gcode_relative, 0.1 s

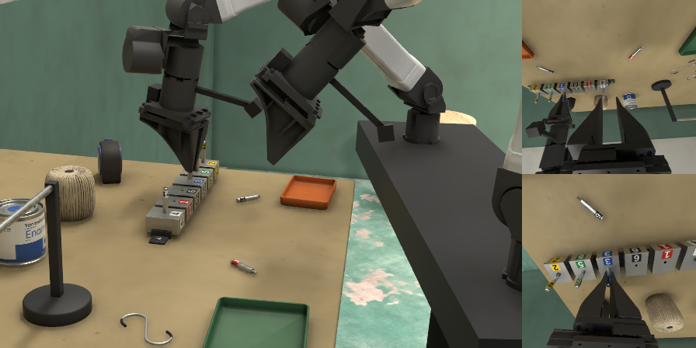R 487 -99 59, 15 -7 -99, 41 91 0, 7. L 359 98 144, 62 -9 -78, 14 99 0, 24. Camera 419 1121 461, -4 -95 -32, -100 2 4

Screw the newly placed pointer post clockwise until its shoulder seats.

T1 G91 G1 X0.3 Y0.4 Z0.0 A-0.2 B-0.1 C-12.7 S0.0
